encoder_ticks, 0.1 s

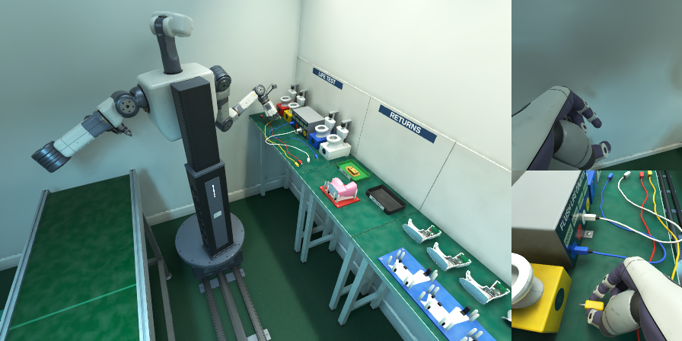R joints 21 8 77 101 -56 -96 126, 126 -682 42, -3 -61 -79, -89 38 -26, 2, tips 13 34 124, 16 57 126, 7 45 63, -10 43 55, -22 42 50. L joints -9 69 -12 131 67 -39 40, 400 202 125, -10 -57 -82, -98 17 0, 12, tips 15 -28 124, 15 -65 125, 6 -44 74, -10 -40 66, -22 -39 59. Torso joints 724. Base. Camera -1088 403 894, 63 -46 -63, -60 -80 -2
2289,2135,2927,3195,1408,960,3477,2,13,34,124,16,57,126,7,45,63,-10,43,55,-22,42,50,1940,2836,1913,3535,2813,1603,2508,12,15,-28,124,15,-65,125,6,-44,74,-10,-40,66,-22,-39,59,724,0,0,2048

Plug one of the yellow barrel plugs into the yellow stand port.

2266,2103,2910,3242,1426,979,3427,0,16,47,120,18,43,121,7,44,63,-11,43,56,-22,42,50,1939,2837,1914,3534,2815,1605,2507,12,15,-28,124,14,-66,125,6,-44,75,-10,-41,67,-21,-39,60,724,0,0,2048
